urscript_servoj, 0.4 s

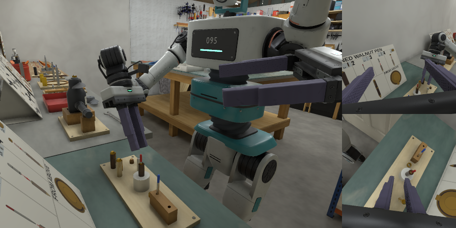R joints 48 8 -41 94 62 -101 124, 450 44 113, -5 48 -88, 91 38 16, 26. L joints 148 14 128 126 85 99 -150, 419 300 329, 67 -72 -18, -71 -69 14, 128. Torso joints 379. Base. Camera 702 522 385, -57 -76 -32, -80 59 4
servoj([0.8374, 0.1440, -0.7078, 1.6407, 1.0791, -1.7672, 2.1643]) # right
rq_move(204) # right
servoj([2.5841, 0.2360, 2.2414, 2.1910, 1.4914, 1.7333, -2.6145]) # left
rq_move(0) # left
set_torso([0.379])
set_base([0.000, 0.000, 0.0000])

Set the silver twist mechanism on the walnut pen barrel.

servoj([1.0096, 0.1711, -0.9419, 1.5754, 1.1560, -1.7739, 2.0573]) # right
set_base([0.000, 0.000, -0.0001])
